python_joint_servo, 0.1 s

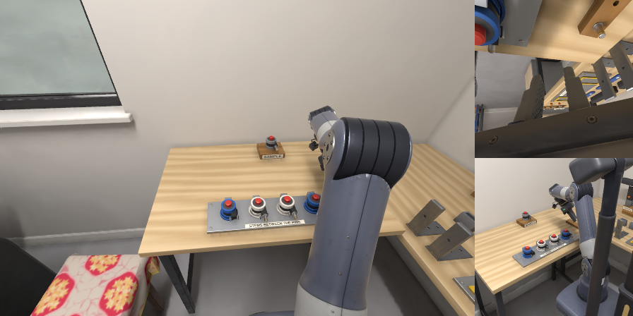R joints 19 37 66 -29 98 -54, 446 -243 122, -47 -35 -81, 60 -80 -1, 27. Torso joints 366. Base. Camera 27 145 584, 78 -7 -62, -9 -100 0
arm.servo_j([0.325, 0.653, 1.145, -0.509, 1.716, -0.949])
arm.gripper.move(0.027)
torso.move(0.366)
base.move(0.000, 0.000, 0.000)

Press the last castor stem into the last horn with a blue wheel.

arm.servo_j([0.332, 0.763, 1.060, -0.724, 1.728, -1.051])
